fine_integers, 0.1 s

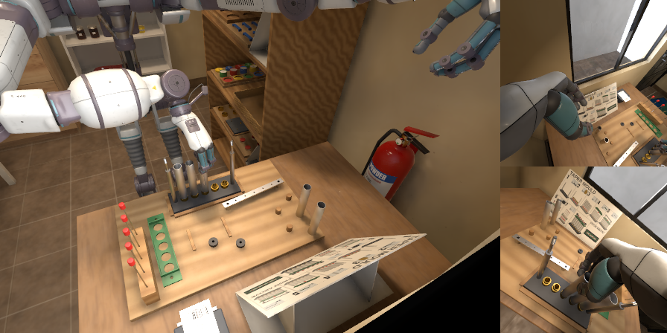R 514 122 185, 0 -1 -100, 99 13 0, 15, tips 21 41 152, 34 74 153, 8 77 154. L 809 542 596, -26 -47 -85, -96 21 18, 42, tips 22 -27 153, 30 -89 155, 6 -89 154. Base. Camera 1145 -17 807, -63 32 -71, 41 91 4
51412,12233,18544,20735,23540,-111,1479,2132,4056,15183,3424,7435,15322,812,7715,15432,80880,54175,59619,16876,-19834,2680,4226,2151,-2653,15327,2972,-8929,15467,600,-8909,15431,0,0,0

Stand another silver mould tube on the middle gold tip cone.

51420,12227,18593,20736,23536,-103,85,2132,4706,14983,3324,7085,15222,812,7215,15232,80866,54149,59643,16875,-19835,2681,4234,2167,-2629,15329,2967,-8876,15493,603,-8976,15497,-5,0,2
